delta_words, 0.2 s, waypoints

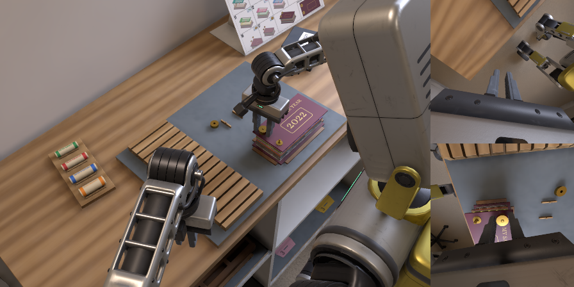R 89 860 760, -1 100 1, -81 -1 59, 27. L -84 706 365, -1 100 0, 98 0 -22, 14. Base. Camera 956, -3 77 64, 100 5 0

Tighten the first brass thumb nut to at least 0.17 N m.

R right 0 tipaway 0 open 14 L near 1 tipaway 0 B500500500
